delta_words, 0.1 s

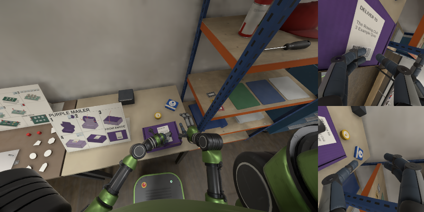R 138 652 339, -33 31 89, 6 -93 35, 60, tips 0 -39 146, 12 38 147, -12 38 146. L 56 763 272, 52 77 38, 65 -64 41, 22, tips 0 20 145, 12 -19 147, -12 -19 147. Base. Head -6 56. Camera 862, 0 83 56, 100 0 0

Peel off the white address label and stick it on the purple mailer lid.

R near 2 open 1t500500500i500500500m500500500 L right 1 down 5 near 2 tipaway 0 open 8t500500500i500495502m500489503 B500500500
